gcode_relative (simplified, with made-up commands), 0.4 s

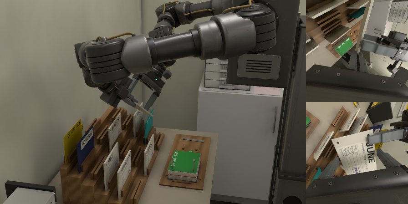R 456 -1 279, 41 55 -73, 44 59 68, 110. L 454 58 301, -44 -58 -68, -41 -55 73, 4. Base. Camera 101 1290 830, 21 -90 -38, -98 -22 0

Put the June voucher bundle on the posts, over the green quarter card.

T1 G91 G1 X2.8 Y3.2 Z-4.9
T2 G91 G1 X0.0 Y0.0 Z0.0 A0.0 B0.0 C0.0 S0.0
